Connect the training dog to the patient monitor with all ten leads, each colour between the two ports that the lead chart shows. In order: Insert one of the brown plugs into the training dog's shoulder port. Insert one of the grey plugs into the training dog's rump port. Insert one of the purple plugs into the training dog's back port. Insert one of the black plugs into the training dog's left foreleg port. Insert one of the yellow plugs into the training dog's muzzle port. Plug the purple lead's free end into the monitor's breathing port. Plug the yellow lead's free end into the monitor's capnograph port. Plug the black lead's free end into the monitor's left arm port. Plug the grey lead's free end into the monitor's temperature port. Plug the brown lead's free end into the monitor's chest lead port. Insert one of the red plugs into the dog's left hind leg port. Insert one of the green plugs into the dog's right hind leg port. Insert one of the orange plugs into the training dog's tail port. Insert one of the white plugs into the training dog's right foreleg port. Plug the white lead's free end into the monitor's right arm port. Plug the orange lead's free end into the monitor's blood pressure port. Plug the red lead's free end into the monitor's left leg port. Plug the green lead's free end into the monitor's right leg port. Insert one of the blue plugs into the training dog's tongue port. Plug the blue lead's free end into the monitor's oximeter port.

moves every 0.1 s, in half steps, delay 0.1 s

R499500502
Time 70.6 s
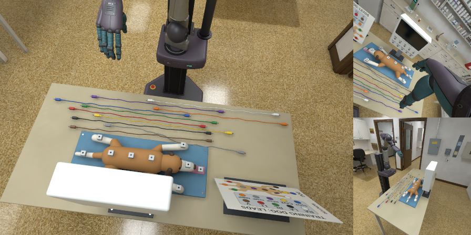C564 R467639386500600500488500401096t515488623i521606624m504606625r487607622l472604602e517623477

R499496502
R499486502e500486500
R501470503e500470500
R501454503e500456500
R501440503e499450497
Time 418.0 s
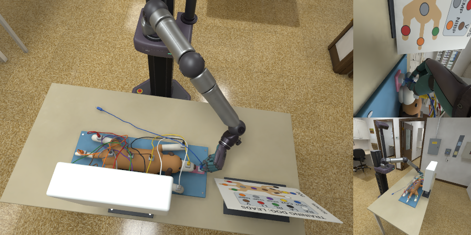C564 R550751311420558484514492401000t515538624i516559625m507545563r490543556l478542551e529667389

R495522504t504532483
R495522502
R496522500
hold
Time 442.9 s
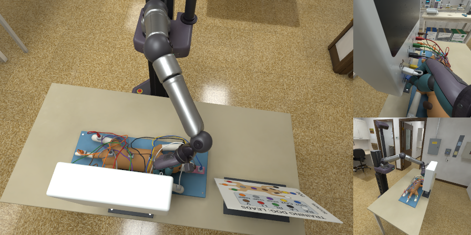C564 R502714286489581442402500519000t511559615i521526613m506547563r489543556l478542551e498643386

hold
R502496513t507509496i501496497m500498500
R506496522t505497502i498510505m500497503r500499502l501498502
R510494531t502481507i495526510m500496506r500499505l501497504
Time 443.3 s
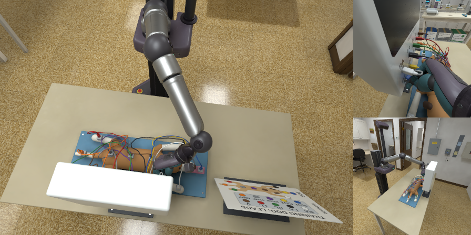C564 R503714286489581442402500519000t511559615i521526613m506547564r489543556l478542551e497642386

R512492532t500474508i494537512m500498507r500498505l501498507
R512492532t501475507i496535510m500499505
R512490532t502480505i495528507m500500506r500500502l500500504
R521482537t506488503i498512502m500500502r500500502
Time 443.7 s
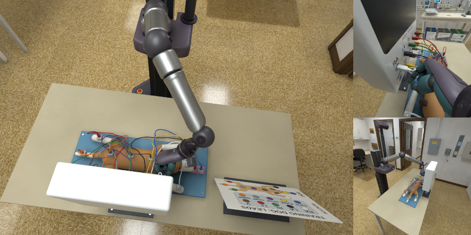C564 R505713291489581442402500519002t510535623i516560624m506544570r490541562l479539558e497638388

R530474544t504495501m500500502
R538464551m500500501r500500502l501500501
R540460556r500500502
R537452569
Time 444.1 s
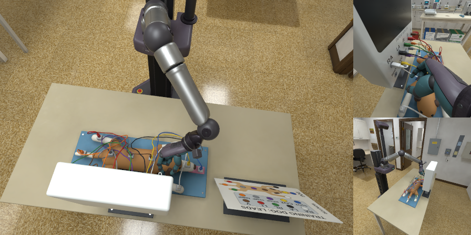C564 R510709298489581442402500519012t515528624i515566625m506544574r490541564l479539559e498631392

R533448585i500499500r500499501
R532442600r500499501
R529442605
R525448596
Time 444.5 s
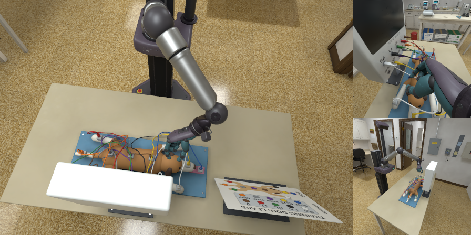C564 R516701312489581442402500519012t515528624i515566625m506544574r490540565l479539560e497620399

R518458579
R510474551
hold
hold
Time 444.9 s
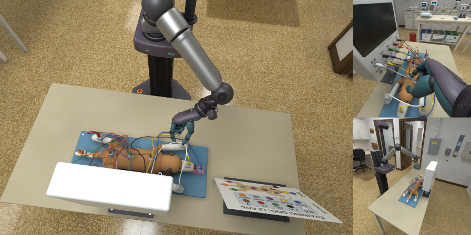C564 R519694324489581442402500519011t515528624i515566625m506544574r490540566l479539560e497613405

hold
hold
R486508517t500503500i500498500
R472522535503498499500t501508498i501492498m500500499r500500499l500500499
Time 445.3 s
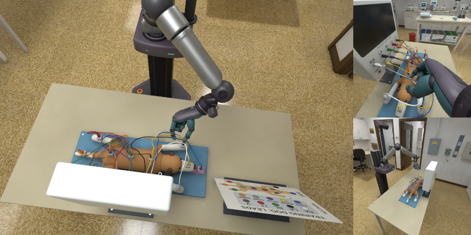C564 R519695324489581442402500519011t515529624i515565625m506544574r490540566l479539560e497613405

R455538557503496499500t500503499i500497499m500499500r500500501l500499500
R442550571505494498500t501508498i501492498m500500498r500500499l500500498
R434558582505492498500t500499500i500501500m500500501r500500501l501500500
R430564585505492498500t501505499i501495499m500500498r500500498l500501498
